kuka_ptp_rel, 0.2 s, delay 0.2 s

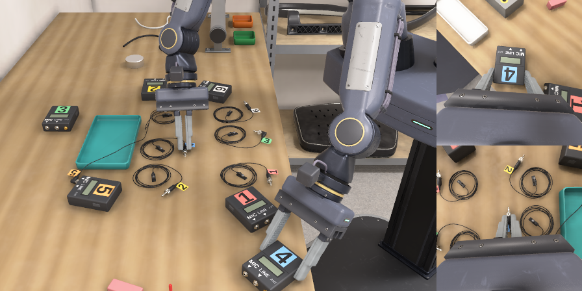R joints 24 50 -6 96 44 29 55, 508 -280 16, 29 45 -85, 84 -55 0, 7. L joints -52 84 -53 104 147 20 79, 562 82 19, 61 3 -79, 5 -100 0, 64. Torso joints 564. Camera 943 403 586, -50 -64 -58, -79 61 0

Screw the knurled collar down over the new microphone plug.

R: PTP_REL {A1 -2.97, A2 -2.13, A3 -2.72, A4 -1.76, A5 -3.34, A6 5.18, A7 2.99}
R: GRIP(0.0)
L: PTP_REL {A1 -0.41, A2 -4.59, A3 0.67, A4 0.87, A5 -4.89, A6 0.36, A7 -2.09}
L: GRIP(53.7)
